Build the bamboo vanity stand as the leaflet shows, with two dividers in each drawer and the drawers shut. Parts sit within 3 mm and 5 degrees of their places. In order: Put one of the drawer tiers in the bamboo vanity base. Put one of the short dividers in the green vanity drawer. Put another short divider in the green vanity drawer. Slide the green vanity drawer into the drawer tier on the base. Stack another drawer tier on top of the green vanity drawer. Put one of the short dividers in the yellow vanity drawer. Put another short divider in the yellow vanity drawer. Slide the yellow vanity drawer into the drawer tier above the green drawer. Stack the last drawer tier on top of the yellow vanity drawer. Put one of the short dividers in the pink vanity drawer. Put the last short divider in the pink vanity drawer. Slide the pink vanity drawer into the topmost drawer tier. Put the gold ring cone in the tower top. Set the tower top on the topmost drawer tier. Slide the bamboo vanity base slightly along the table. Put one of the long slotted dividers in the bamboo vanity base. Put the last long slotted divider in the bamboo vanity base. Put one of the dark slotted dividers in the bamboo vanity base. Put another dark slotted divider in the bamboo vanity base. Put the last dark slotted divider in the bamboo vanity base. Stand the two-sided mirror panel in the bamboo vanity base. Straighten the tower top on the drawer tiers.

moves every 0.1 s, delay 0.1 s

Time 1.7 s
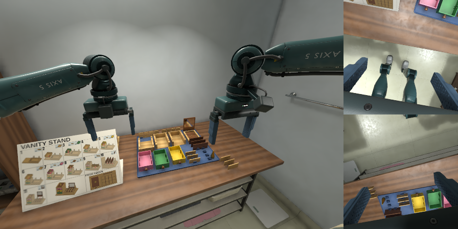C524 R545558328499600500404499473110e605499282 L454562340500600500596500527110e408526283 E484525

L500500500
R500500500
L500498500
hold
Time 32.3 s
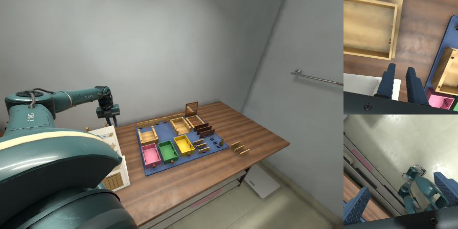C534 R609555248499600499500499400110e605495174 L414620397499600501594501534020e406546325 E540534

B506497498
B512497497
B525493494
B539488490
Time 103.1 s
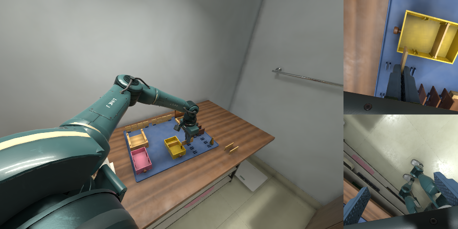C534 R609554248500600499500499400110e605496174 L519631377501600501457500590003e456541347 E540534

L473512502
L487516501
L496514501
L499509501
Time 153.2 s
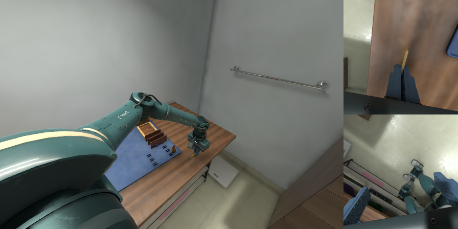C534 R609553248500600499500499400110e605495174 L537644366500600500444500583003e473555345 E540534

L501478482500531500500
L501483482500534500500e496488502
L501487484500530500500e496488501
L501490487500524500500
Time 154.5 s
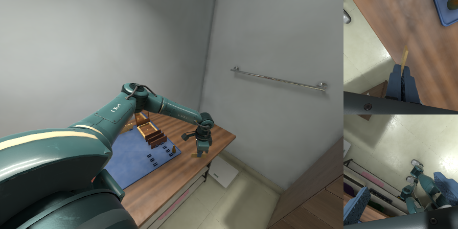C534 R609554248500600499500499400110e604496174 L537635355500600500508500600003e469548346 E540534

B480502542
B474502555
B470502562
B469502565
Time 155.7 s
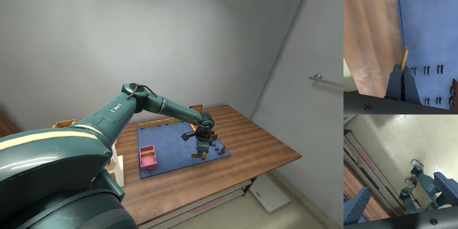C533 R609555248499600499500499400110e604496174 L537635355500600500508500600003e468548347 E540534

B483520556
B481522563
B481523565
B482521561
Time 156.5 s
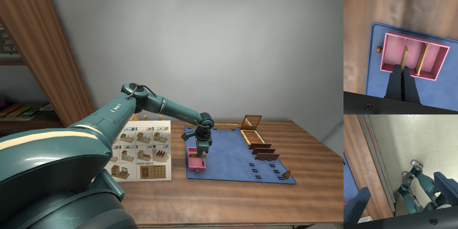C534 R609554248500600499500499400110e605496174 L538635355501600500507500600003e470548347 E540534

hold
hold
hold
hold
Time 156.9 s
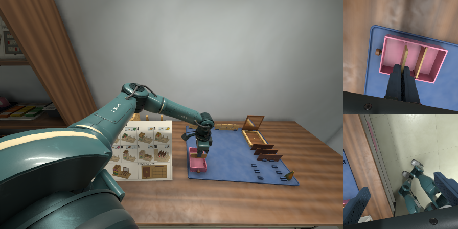C533 R609554248500600499500499400110e605496174 L538635355501600500507500600003e469548347 E540534

hold
hold
hold
L500506501
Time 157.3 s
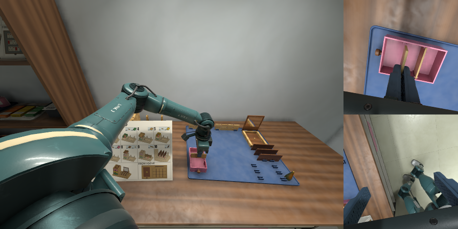C534 R609554248500600499500499400110e605496174 L538635355501600500507500600003e469548347 E540534

L501512502
L501509501
L500503500
hold
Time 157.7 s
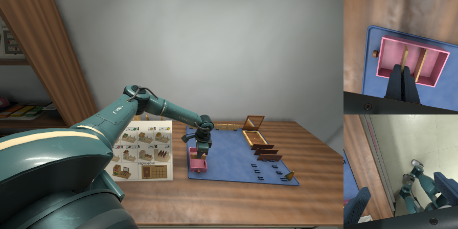C534 R609554248500600499500499400110e605496174 L538638355501600500507500600003e470550346 E540534

hold
L500501500
L501502500
L501503500
L500503500
L500504499
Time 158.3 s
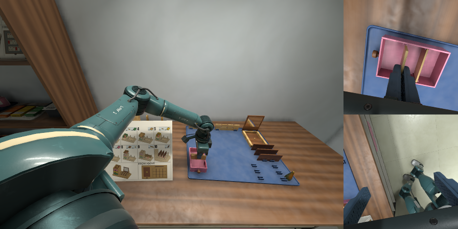C534 R609554248500600499500499400110e605496174 L538639355501600500507500600003e470551346 E540534

L500505499
L500505500
L500505500
L500505500
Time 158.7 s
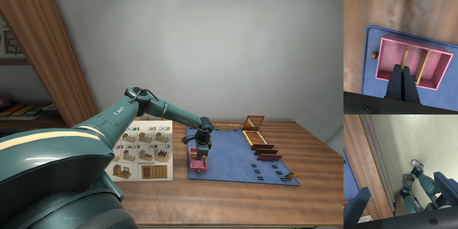C534 R609554248500600499500499400110e605496174 L538641355501600500507500600003e471552346 E540534

L500505500
L500505500
L500505501
L500505501
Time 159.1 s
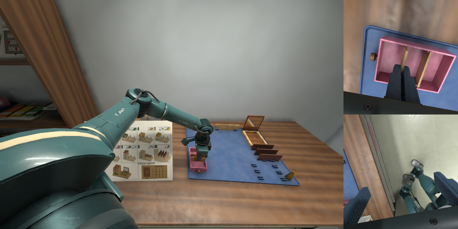C534 R609554248500600499500499400110e605496174 L538643355501600500507500600003e472553346 E540534

L500505500
L500506499
L500506500
L500505500
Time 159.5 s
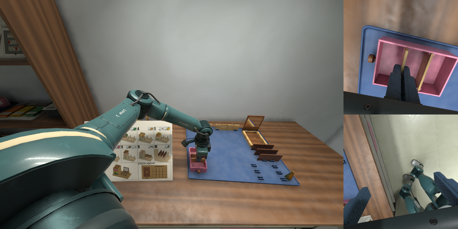C534 R609554248500600499500499400110e605496174 L538646355501600500507500600003e472555345 E540534

L500505500
L500505500
L500505500
L500505500
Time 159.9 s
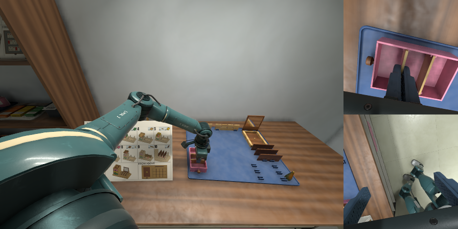C534 R609554248500600499500499400110e605496174 L538648355501600500507500600003e473556345 E540534

L500505500
L501504500
hold
L500501500
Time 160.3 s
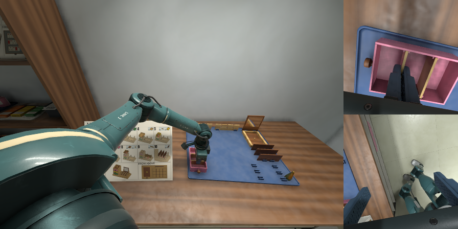C533 R609554248500600499500499400110e605496174 L538650355500600500507500600003e474557345 E540534

hold
hold
L500501500500500500517
hold
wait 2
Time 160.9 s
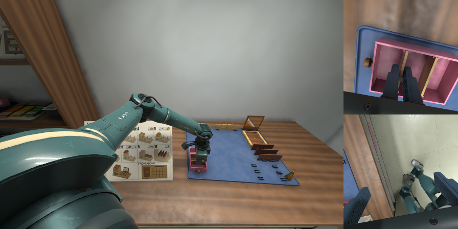C534 R609554248500600499500499400110e605496174 L538650355500600500508500600018e474557345 E540534

hold
hold
L500494500
L500484500
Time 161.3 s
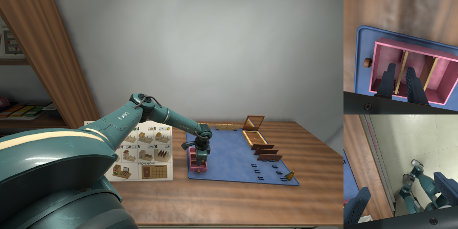C534 R609554248500600499500499400110e605496174 L538649355500600500508500600020e473557345 E540534

L503477493
L508477480
L511484475
L511496477
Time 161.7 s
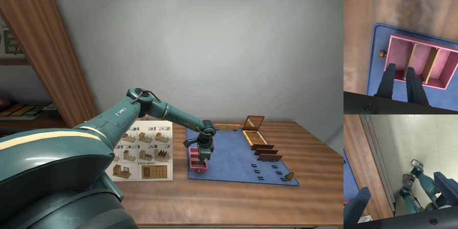C533 R609554248500600499500499400110e605496174 L541640348501600501508499600020e473552346 E540534

L508505484
L503509493
L500508499
hold
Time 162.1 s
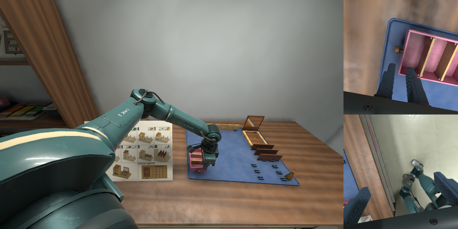C534 R609554248500600499500499400110e605496174 L543643344500600500507500600020e476553345 E540534

hold
hold
L500506500
L500512500
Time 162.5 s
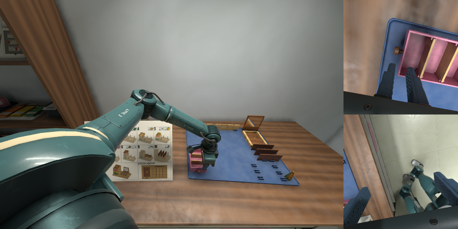C534 R609554248500600499500499400110e605496174 L543644344500600500507500600020e476554345 E540534

L500514499
L500514500
L500513500e505505498
L500510500e505501499
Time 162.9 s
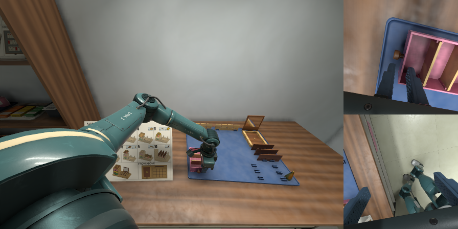C534 R609554248500600499500499400110e605496174 L543650344500600500507500600020e478557344 E540534

L501505500e503502499
hold
hold
hold
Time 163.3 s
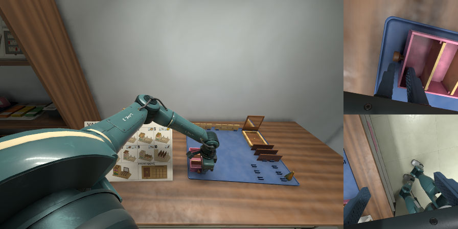C534 R609555248500600499500499400110e605496174 L543652344500600500508500600020e478558344 E540534

L500500500500500500480
hold
hold
hold
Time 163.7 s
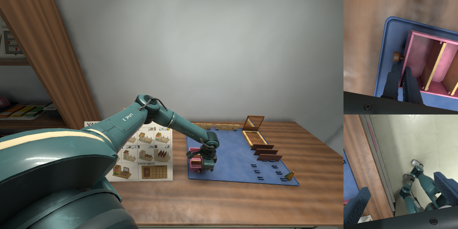C534 R609555248500600499500499400110e605496174 L543652344500600500508500600003e478558344 E540534

L499498500
L499489500
L499477502
L496467511
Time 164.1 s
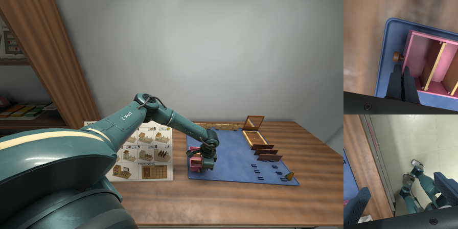C534 R609555248500600499500499400110e605496174 L543647344500600500507500600002e476555345 E540534

L491463523
L486468537
L481478548
L479482553500499500500
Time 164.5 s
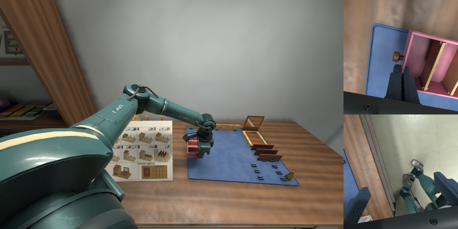C534 R609555248500600499500499400110e605496174 L537633360501600500508500600002e468549347 E540534

L478483552
L476482551501499500500
L473482549
L468481546
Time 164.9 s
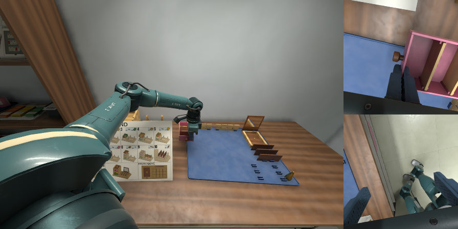C534 R609555248500600499500499400110e605496174 L526625382501600500506500600002e463547347 E540534

L464481543501499501500
L461481540
L459480537500499500500
L455480532e485492500
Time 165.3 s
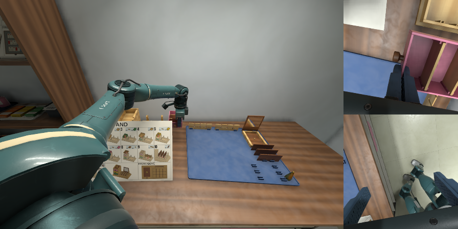C534 R609555248500600499500499400110e605496174 L509617400500600500505500600002e458546347 E540534

L452480527e483491499
L449480522
L447480518501499501500
L446481515
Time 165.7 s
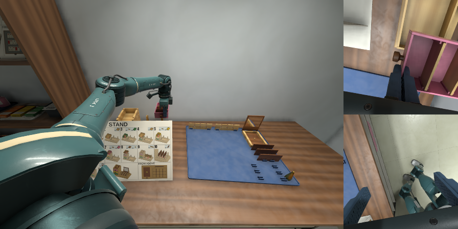C534 R609554248500600499500499400110e605496174 L486608411500600500504500600002e448542346 E540534

L446481512500499500500
L445483507
L443486502500499500500
L442492497
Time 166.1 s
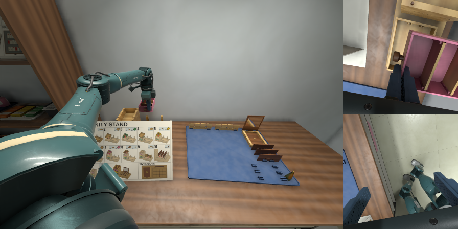C534 R609554248500600499500499400110e605496174 L461600414501600500503500600002e436540343 E540534

L443498494
L446503491500499500500
L452507491
L470515494
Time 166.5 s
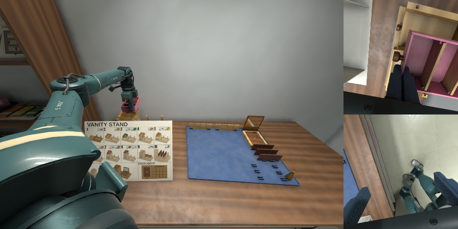C534 R609554248500600499500499400110e605496174 L438601411501600500502500600002e423541337 E540534

L487522497
L497520499500500501500
L499513500
L500506500
